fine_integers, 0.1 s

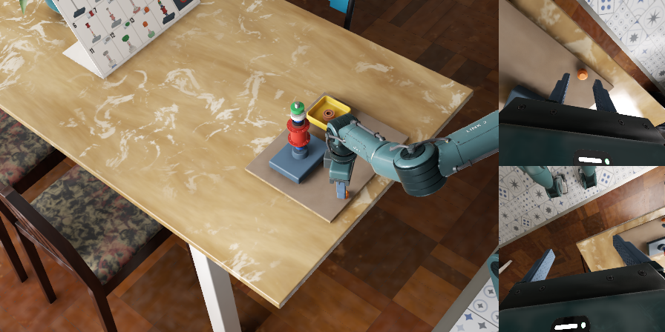R 286 40 364, 0 0 -100, 0 100 0, 110. L 407 472 52, 0 0 -100, -61 79 0, 44. Camera -449 1240 1573, 54 -32 -78, -60 -79 -9
28576,3967,36397,-11,-31414,0,11000,40741,47230,5202,10088,-29745,40,4447

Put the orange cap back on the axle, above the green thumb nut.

28567,3957,36417,-12,-31415,-1,11000,40726,47264,4930,10084,-29769,31,4447
